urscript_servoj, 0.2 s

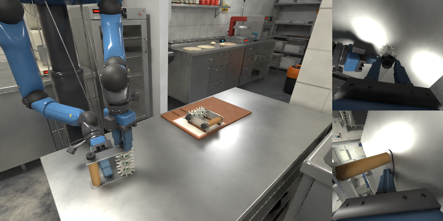R joints -20 -4 96 -39 -44 -43, 573 -141 18, 84 -16 -52, -51 10 -86, 0. L joints -30 45 60 0 -106 -51, 598 -83 127, 0 0 -100, 99 16 0, 37. Torso joints 723. Base. Camera 1068 -338 509, -65 62 -45, 69 72 1
servoj([-0.3454, -0.0784, 1.6718, -0.6801, -0.7617, -0.7430]) # right
rq_move(255) # right
servoj([-0.5231, 0.7918, 1.0524, -0.0039, -1.8441, -0.8838]) # left
rq_move(154) # left
set_torso([0.723])
set_base([0.000, 0.000, 0.0000])

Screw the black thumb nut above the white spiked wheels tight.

servoj([-0.3389, -0.0694, 1.6442, -0.6551, -0.7613, -0.7589]) # right
rq_move(254) # right
servoj([-0.5171, 0.7997, 1.0356, 0.0046, -1.8379, -0.4076]) # left
